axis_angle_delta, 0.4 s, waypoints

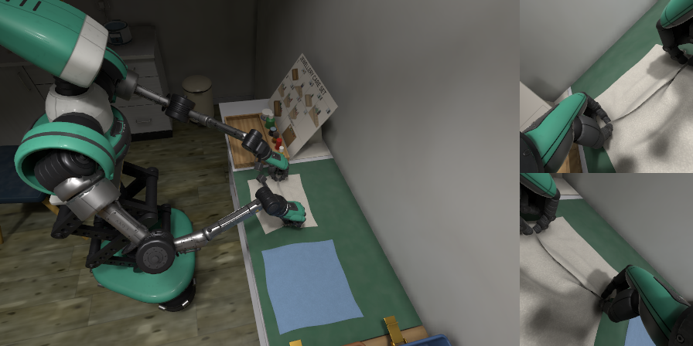R 623 -271 14, -1 -1 -100, 99 12 -1, 0, tips 15 39 123, 17 53 123, 6 45 63, -10 43 56, -22 42 51. L 631 -76 14, 0 -2 -100, -99 16 -1, 0, tips 16 -43 121, 16 -58 123, 6 -45 63, -10 -43 56, -22 -42 51. Base. Camera 373 -730 863, 18 62 -76, 98 -22 5

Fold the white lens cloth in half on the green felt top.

right position: 0.0 0.0 0.3; rotation: -0.27 0.66 -0.70 0.1; gripper: 0.0; thumb: 0.1 1.2 -0.4; index: 0.2 -1.1 -0.4; middle: 0.0 0.0 0.1; ring: 0.0 0.0 0.0; little: 0.1 -0.1 0.1
left position: -0.1 -0.1 0.4; thumb: 0.0 -0.7 -0.2; index: 0.2 1.2 -0.4; middle: 0.0 0.0 0.1; ring: 0.0 0.0 0.0; little: 0.0 0.0 0.0
base: 0.0 0.0 0.0
